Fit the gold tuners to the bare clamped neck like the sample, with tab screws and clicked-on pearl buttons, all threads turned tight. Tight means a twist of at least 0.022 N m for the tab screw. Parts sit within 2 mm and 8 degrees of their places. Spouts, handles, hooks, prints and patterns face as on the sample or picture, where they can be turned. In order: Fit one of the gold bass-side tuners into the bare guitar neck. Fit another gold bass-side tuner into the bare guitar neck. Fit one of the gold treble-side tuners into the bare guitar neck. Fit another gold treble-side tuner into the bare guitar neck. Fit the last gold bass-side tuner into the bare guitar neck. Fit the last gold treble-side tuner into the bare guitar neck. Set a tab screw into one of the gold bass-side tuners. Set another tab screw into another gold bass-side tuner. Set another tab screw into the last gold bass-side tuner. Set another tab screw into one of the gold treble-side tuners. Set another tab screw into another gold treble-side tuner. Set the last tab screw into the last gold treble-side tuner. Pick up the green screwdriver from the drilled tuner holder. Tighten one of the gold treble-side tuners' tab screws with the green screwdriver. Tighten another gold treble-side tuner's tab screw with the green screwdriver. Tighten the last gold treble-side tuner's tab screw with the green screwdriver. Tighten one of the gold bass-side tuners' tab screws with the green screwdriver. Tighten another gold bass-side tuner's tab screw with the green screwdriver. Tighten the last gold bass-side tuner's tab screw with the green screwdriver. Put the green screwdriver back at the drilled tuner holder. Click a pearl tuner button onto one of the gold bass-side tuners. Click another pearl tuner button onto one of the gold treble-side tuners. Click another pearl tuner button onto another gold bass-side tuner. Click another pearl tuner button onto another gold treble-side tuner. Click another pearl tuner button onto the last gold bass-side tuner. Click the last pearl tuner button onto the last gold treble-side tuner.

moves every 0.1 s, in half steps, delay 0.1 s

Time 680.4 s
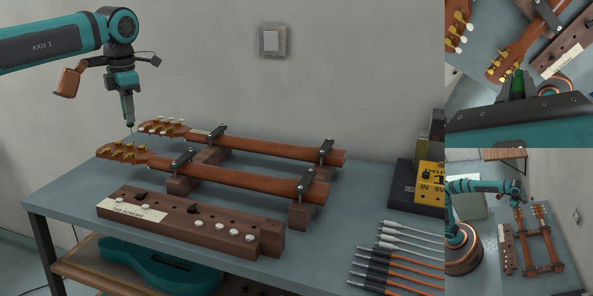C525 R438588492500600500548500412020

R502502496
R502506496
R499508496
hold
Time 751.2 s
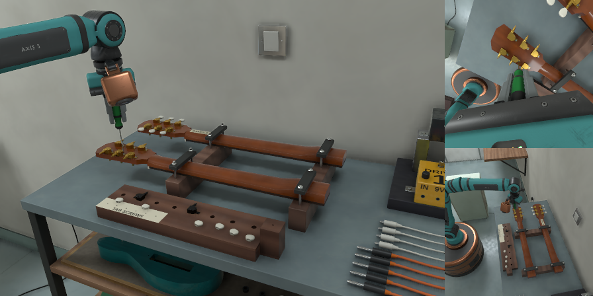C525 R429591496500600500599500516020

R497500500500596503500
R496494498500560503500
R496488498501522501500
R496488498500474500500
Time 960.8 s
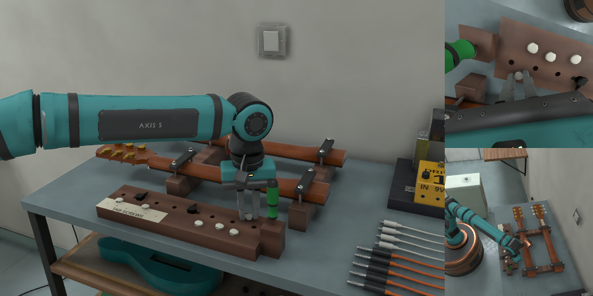C525 R510625436500600500400500496018

R466424543501508499500
R452414558500510500500
R441416568500512500500
R432428577500512500500
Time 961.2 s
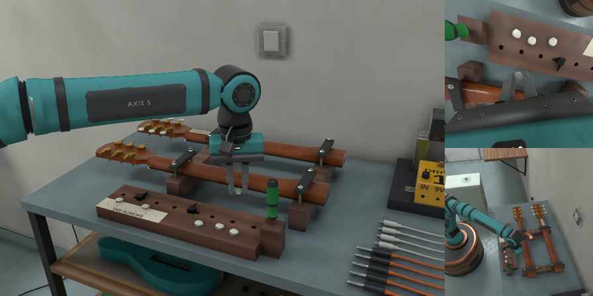C525 R502611446500600500400500502018

R425444581500512500500
R417456585500514500500
R415472587501514501500
R410484589503514500500
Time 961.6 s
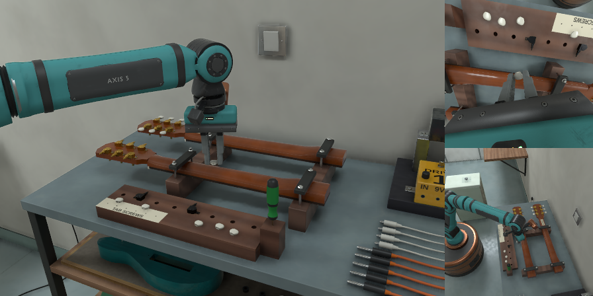C525 R488603462500600499401501511018

R409494587503514500500
R409498587501514499500
R410502589500516500500
R410504589500514500500
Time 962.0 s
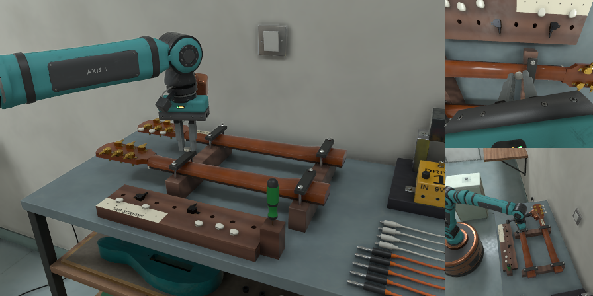C525 R472603478501600500402501521018

R409502587501514501500
R408502586501514501500
R409504587501516501500
R409504587500514500500
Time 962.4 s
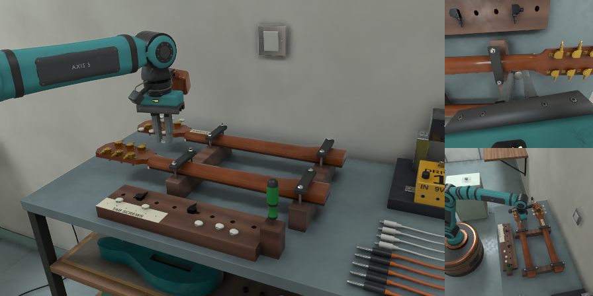C525 R455604494500600500405500530018

R409504587500514500500
R409504587500514500500
R409508587503514500500
R412514584503514500500
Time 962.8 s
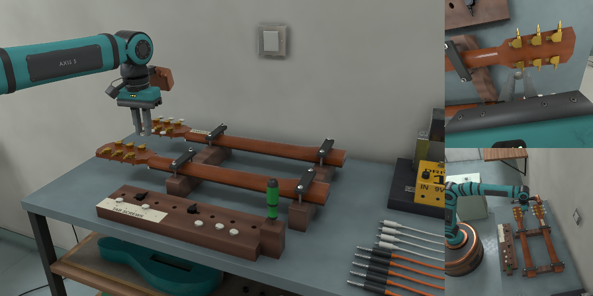C525 R439605511501600499408501538018

R424522573501512501500
R440528559500510500500
R460532537500508500500
R478530518
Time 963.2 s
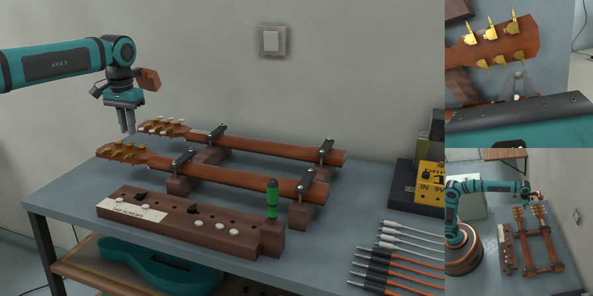C525 R427610522501600499411501545018

R490524504
R497516500
R499508499
hold
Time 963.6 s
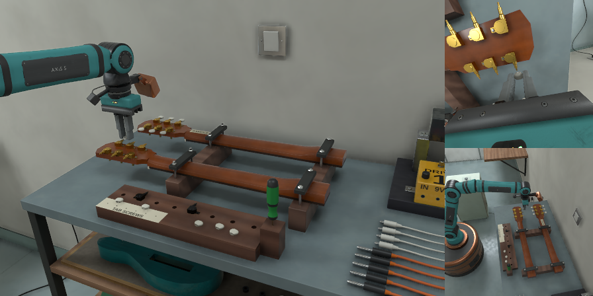C525 R426614523501600500411501545018

hold
hold
R497496497
R496496493
